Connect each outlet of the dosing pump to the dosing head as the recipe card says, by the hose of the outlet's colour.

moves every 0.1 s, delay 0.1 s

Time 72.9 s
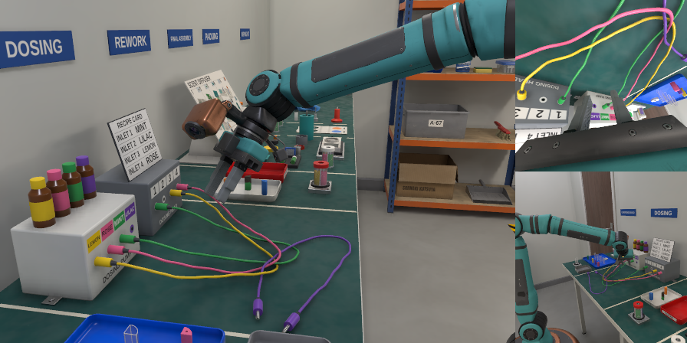C519 R480584452452580464561502421034

R523501450499474500500
R523502450500474499500
R523504450500474499500
R523505450500474499500
R523506451499474500500
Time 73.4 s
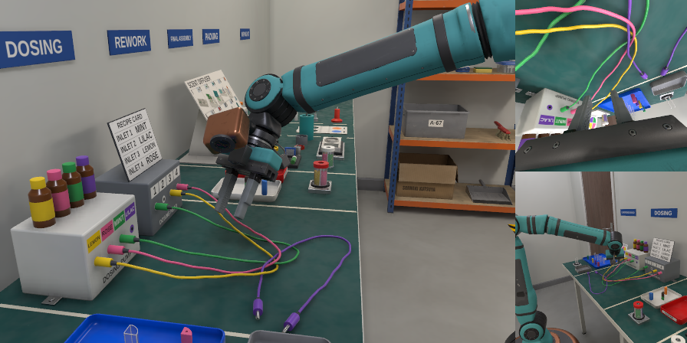C519 R489585431469580449586502449034

R523507450499474500500
R523509450499474500500
R522513449500474499500
R522518449500474499500
R520524453500477499500
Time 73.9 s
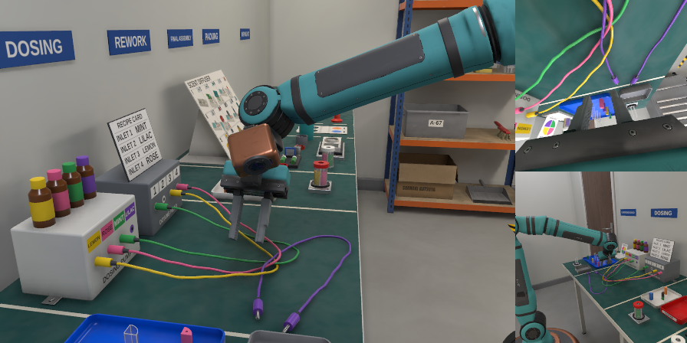C519 R497589414486580442598502479034

R516528461499483500500
R511525473499489500500
hold
hold
hold
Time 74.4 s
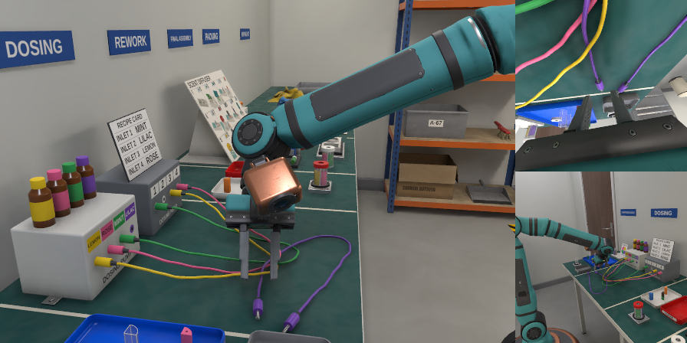C519 R501598401498580440600501498034

R501500499
hold
hold
R500505497
R500511494501500499500
R500518492
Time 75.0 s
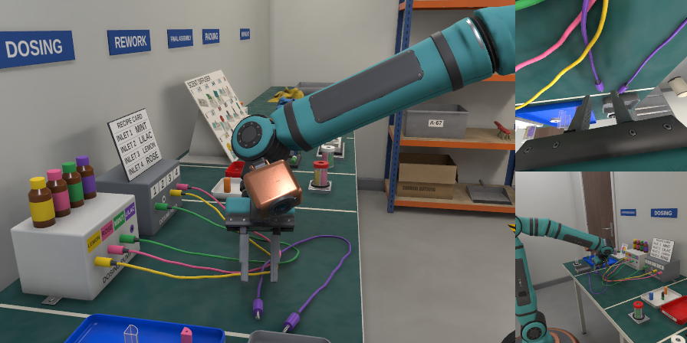C519 R501599401498580440600501498034

R500521491
R500520492
R500516494
R501510496
hold
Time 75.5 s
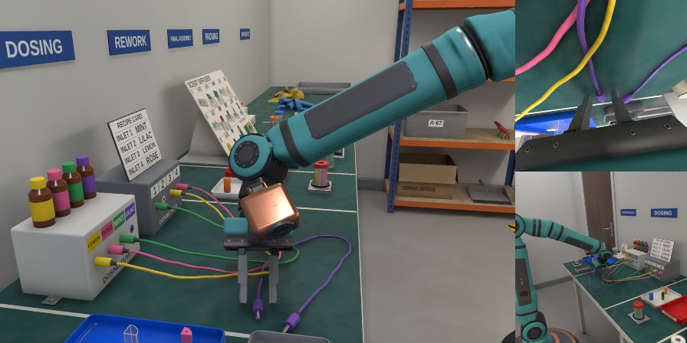C519 R501607398499580440600500498034

hold
hold
hold
R501499499500500500466
hold
hold
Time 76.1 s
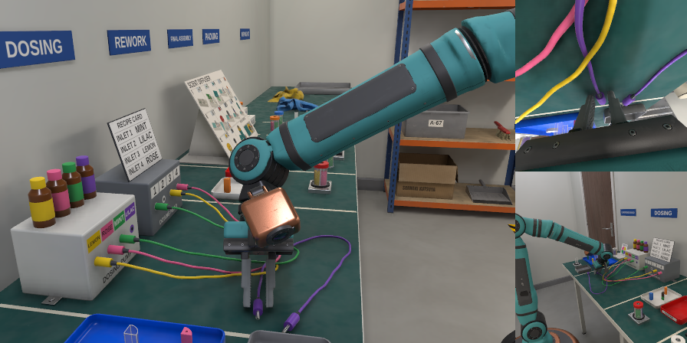C519 R501608397499580440600500498015

hold
R500491501
R499478502500502500500
R494464506501507500500
R488455511501514500500
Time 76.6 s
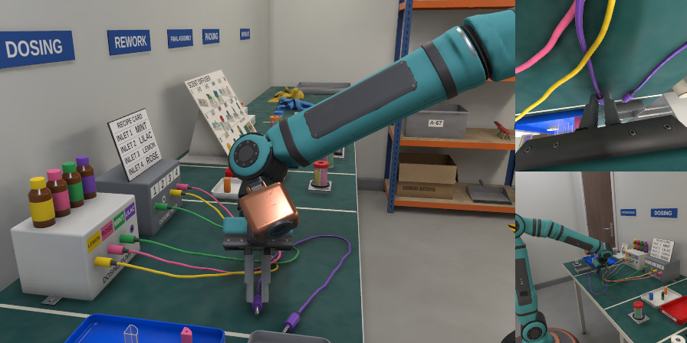C519 R501604398498580440600500497012

R482454515500519500500
R478461518500523501500
R476470520500525501500
R475478521500526501500
R475482521500526501500
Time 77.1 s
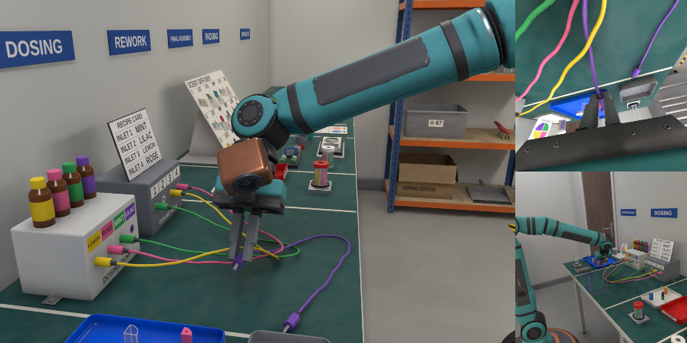C519 R492589405481581444594500467011

R475486520500525501500
R476488520500525501500
R476490520500525501500
R476492520500526501500
R476493520500526501500
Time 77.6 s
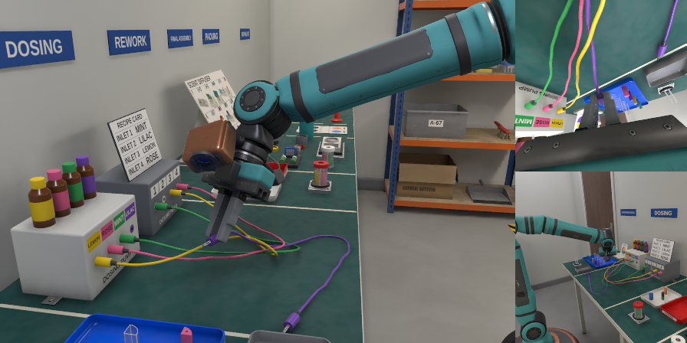C519 R483585412464580452580500440012

R476495520500526501500
R476496520501526501500
R477498520501525501500
R477499520501525501500
R478500520500525501500
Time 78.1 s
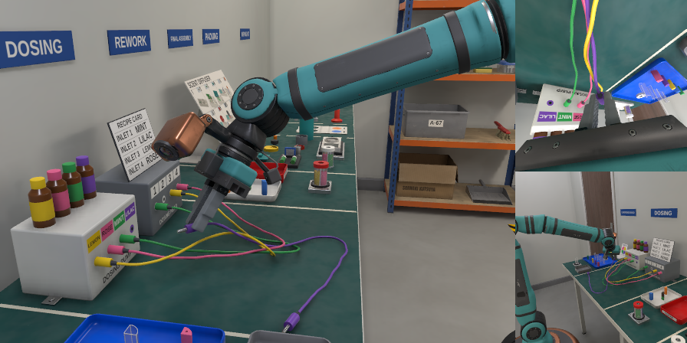C519 R473584420450580468554500416012

R479500520500526501500
R479501520500526501500
R480502520501526501500
R480504521501525500500
R480505521501525500500
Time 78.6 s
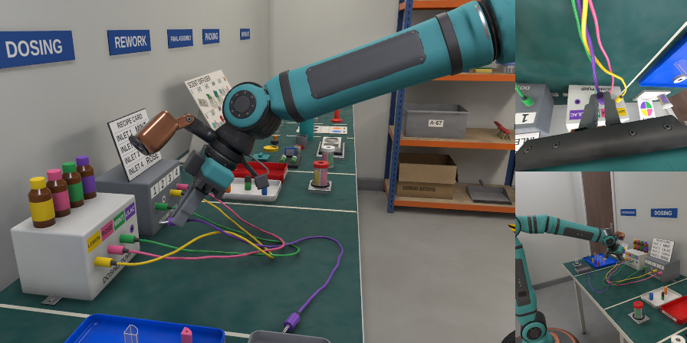C519 R464585428441580487522500403012

R478508522500526500500
R476512522501526501500
R475517520501523501500
R476522517501518501500
R481520512500512501500
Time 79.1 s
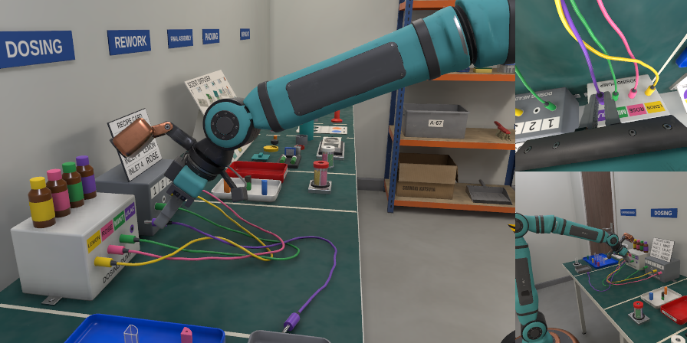C519 R454591438441580508487501401012

R488513507
hold
hold
R501499499
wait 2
R498499501
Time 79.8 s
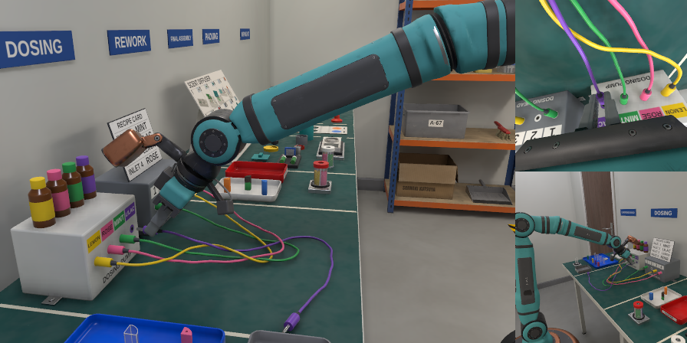C519 R451594439441580512481500402012

R494500502500500499500
R488500503
R485500503
R484499503
R484499503
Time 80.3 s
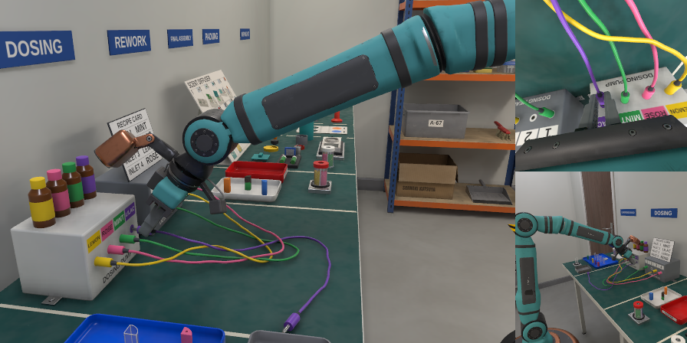C519 R447595440442580512481500402012

R483499503
R484499503
R485499502
R487499502
R496499500
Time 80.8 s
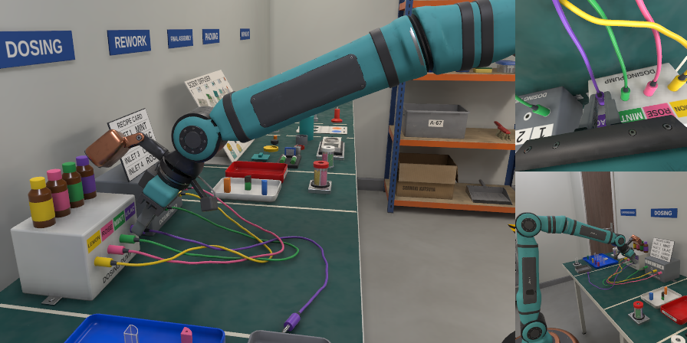C519 R444595441444582511481500402013

R502499499
R503499499
hold
hold
hold
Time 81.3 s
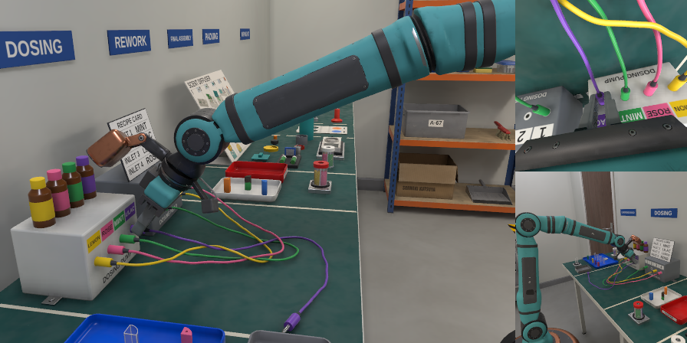C519 R444595441442581512481500402013

R502499499500500501521
hold
hold
hold
R505492499500499500500
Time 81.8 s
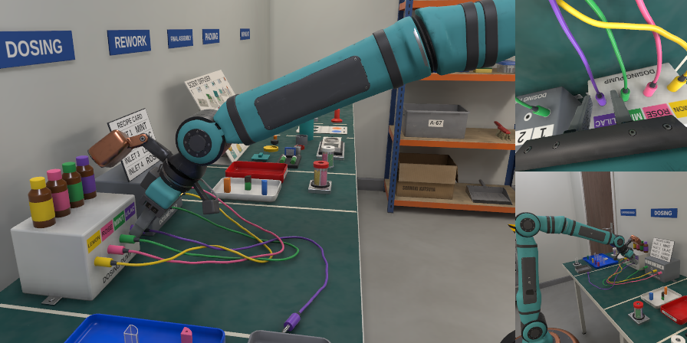C519 R444595441441580512481500402034

R513481496500497500500
R523476491500492500500
R534479483500485500500
R541491476500479500500
R545501469500475501500
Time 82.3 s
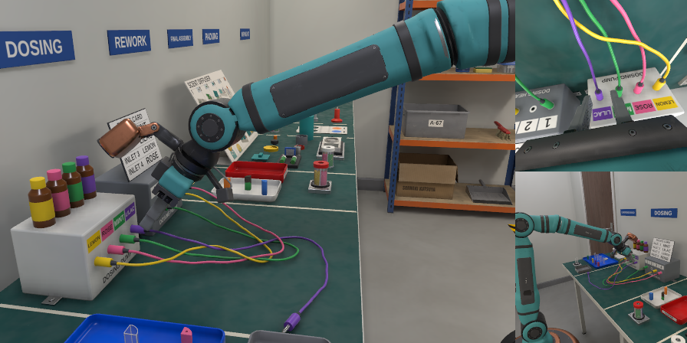C519 R451589438441580506491500400034

R547509463500474501500
R548513458500474500500
R548513453500474500500
R549513449499473500500
R551512447499473500500
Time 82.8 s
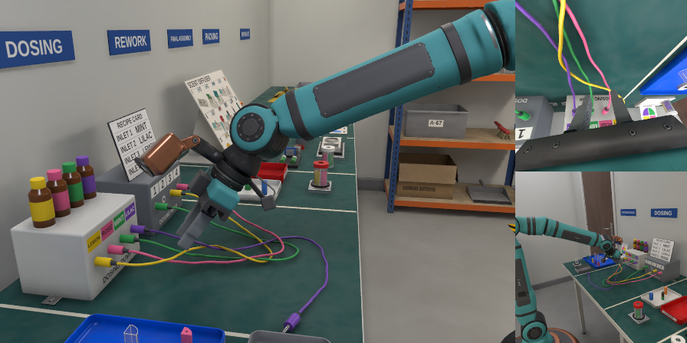C519 R469593422441580486525501403034

R553510447499473500500
R555507449499473500500
R556504452499473499500
R557500458499473499500
R559495464500473499500
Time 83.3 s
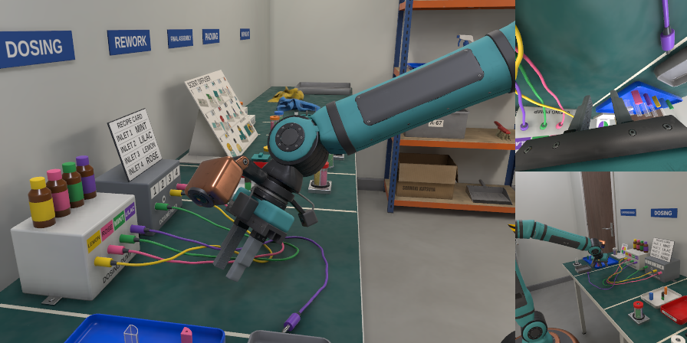C519 R490596403450580466558501418034

R560492472500473500500
R560492479500473500500
R552497485499477499500
R539507489499482499500
R524511492499489499500
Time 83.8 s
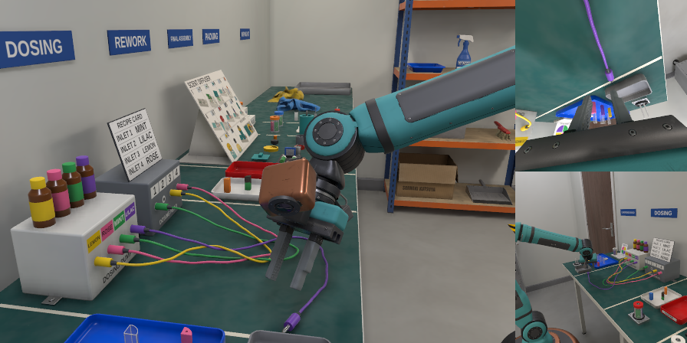C519 R512595393464580451582502443034

R513510496500494499500
R506505498
hold
hold
hold
hold
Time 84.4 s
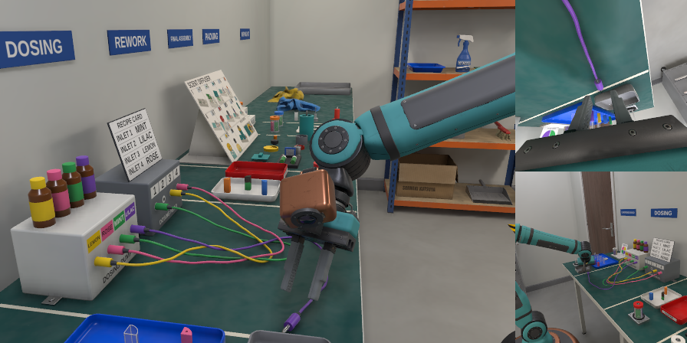C519 R516598391469580448586501449034

hold
hold
R501498501
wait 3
R499506498
R497512496
R495520494
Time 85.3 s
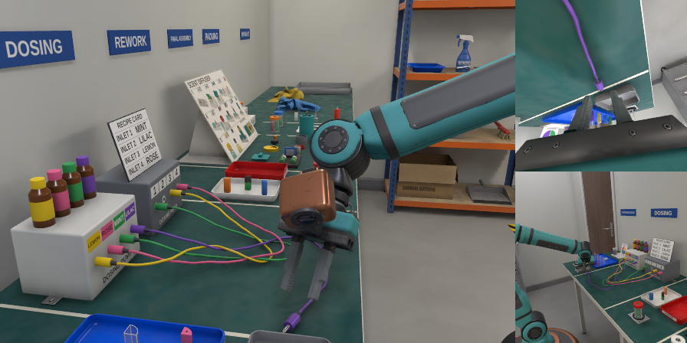C519 R516598391469580448586501449034

R495523493
R496522493
R497517495
R499510497500499500500
R500504499
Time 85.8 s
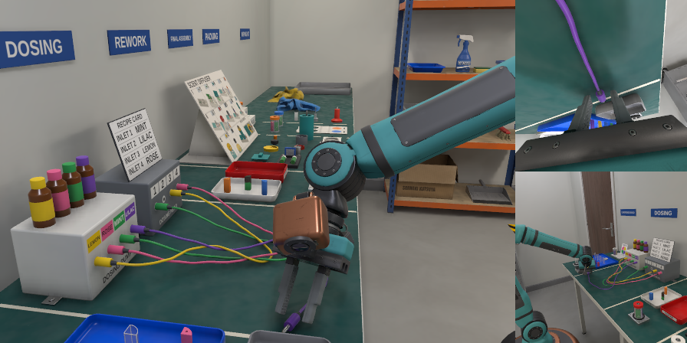C519 R514607389469580448586501449034

hold
hold
hold
R501499500500500500466
hold
hold
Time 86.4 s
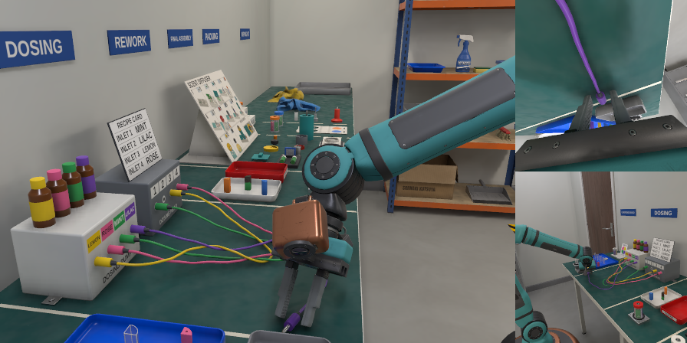C519 R514607389469580448586500450021

hold
hold
hold
R500492502500501500500
R498479504
R493465512500504500500
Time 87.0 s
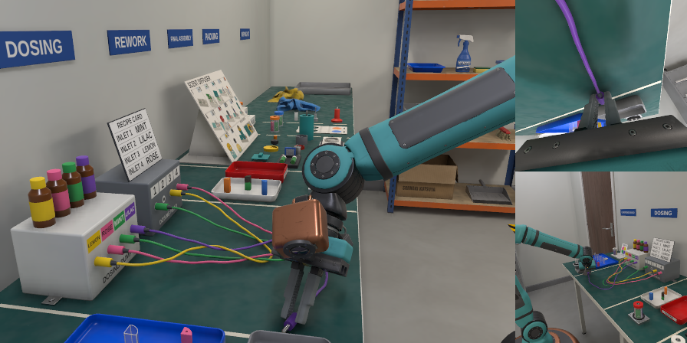C519 R514607389469580448586500449013

R485454523500509501500
R477453537500515500500
R470458548500520500500
R465467556500523500500
R462476560500524501500
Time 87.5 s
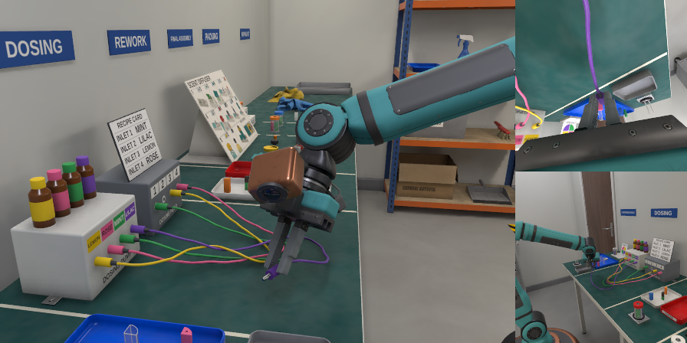C519 R505590403461580455575500434013

R461482562500525501500
R461487564501525501500
R462491565501526500500
R463495565501526500500
R464498565501526500500
